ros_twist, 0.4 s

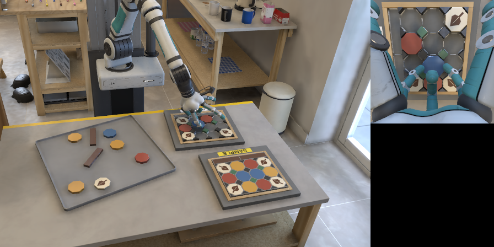R 507 297 69, 1 40 -92, 55 -77 -33, 99, tips 0 -119 127, 111 -36 130, 22 25 149, 12 -17 93, -28 -6 148. Base. Camera 1738 -170 969, -78 25 -58, 27 96 6

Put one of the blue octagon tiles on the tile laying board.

twist: {linear: {x: -0.001, y: 0.003, z: -0.010}, angular: {x: 0.00, y: 0.00, z: 0.00}}
gripper: {position: 0.084}
thumb: {thumb_x: 0.000, thumb_y: 0.000, thumb_z: 0.000}
index: {index_x: 0.000, index_y: 0.000, index_z: 0.000}
middle: {middle_x: 0.000, middle_y: 0.000, middle_z: 0.000}
ring: {ring_x: 0.000, ring_y: 0.000, ring_z: 0.000}
little: {little_x: 0.000, little_y: 0.000, little_z: 0.000}
cmd_vel: {linear: {x: 0.000, y: 0.000}, angular: {z: 0.000}}
